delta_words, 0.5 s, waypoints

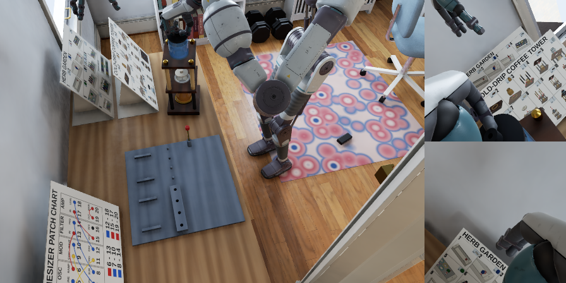R -441 699 1150, 0 100 0, -91 0 -41, 119, tips 21 -14 152, 30 130 154, 6 130 155. L -146 784 1106, -4 100 -1, 100 4 -1, 7, tips 24 -37 133, 27 -72 135, 9 -56 79. Base. Camera 1162, 0 80 60, 100 1 0

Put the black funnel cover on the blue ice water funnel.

R down 1t500500500i500500500m500500500 L down 24 tipaway 0 close 7t501490496i502510495m500500500 B500500500
